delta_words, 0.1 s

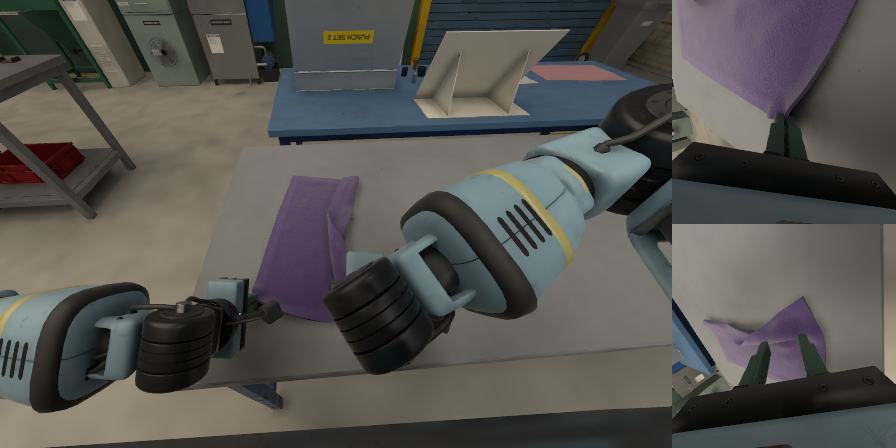R 38 378 192, 2 85 53, -3 53 -85, 40. L -169 458 205, 4 80 60, -4 60 -80, 3. Base. Head -3 48. Camera 479, 0 74 67, 100 0 0

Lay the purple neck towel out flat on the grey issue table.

R right 0 tipaway 0 open 10 L right 0 tipaway 0 open 1 B500500500
